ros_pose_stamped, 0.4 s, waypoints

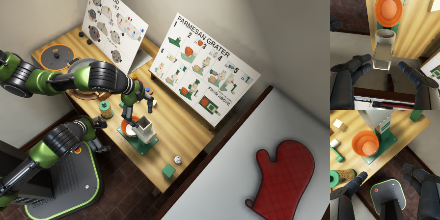R 397 -103 136, 41 -11 -91, -23 -97 2, 79, tips 0 -48 146, 12 48 147, -12 47 147. L 551 -115 244, 13 -43 -89, 92 39 -5, 60, tips 0 39 146, 12 -38 146, -12 -38 147. Camera 442 -413 961, 25 37 -90, 92 -38 10
right_pose: {position: {x: 0.3970, y: -0.1030, z: 0.1361}, orientation: {x: 0.969, y: -0.114, z: 0.215, w: 0.034}}
right_gripper: {position: 0.0788}
right_thumb: {thumb_x: 0.0000, thumb_y: -0.0485, thumb_z: 0.1457}
right_index: {index_x: 0.0115, index_y: 0.0475, index_z: 0.1466}
right_middle: {middle_x: -0.0115, middle_y: 0.0474, middle_z: 0.1467}
left_pose: {position: {x: 0.5507, y: -0.1155, z: 0.2436}, orientation: {x: 0.534, y: 0.814, z: -0.148, w: 0.177}}
left_gripper: {position: 0.0601}
left_thumb: {thumb_x: 0.0000, thumb_y: 0.0394, thumb_z: 0.1455}
left_index: {index_x: 0.0115, index_y: -0.0379, index_z: 0.1464}
left_middle: {middle_x: -0.0115, middle_y: -0.0379, middle_z: 0.1466}

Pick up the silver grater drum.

right_pose: {position: {x: 0.4017, y: 0.0239, z: 0.1402}, orientation: {x: 0.967, y: 0.135, z: 0.216, w: -0.028}}
right_gripper: {position: 0.0795}
right_thumb: {thumb_x: 0.0000, thumb_y: -0.0487, thumb_z: 0.1457}
right_index: {index_x: 0.0115, index_y: 0.0474, index_z: 0.1466}
left_pose: {position: {x: 0.6055, y: -0.0252, z: 0.2853}, orientation: {x: 0.430, y: 0.809, z: -0.378, w: 0.136}}
left_gripper: {position: 0.0599}
left_thumb: {thumb_x: 0.0000, thumb_y: 0.0395, thumb_z: 0.1455}
left_index: {index_x: 0.0115, index_y: -0.0382, index_z: 0.1464}
left_middle: {middle_x: -0.0115, middle_y: -0.0390, middle_z: 0.1466}
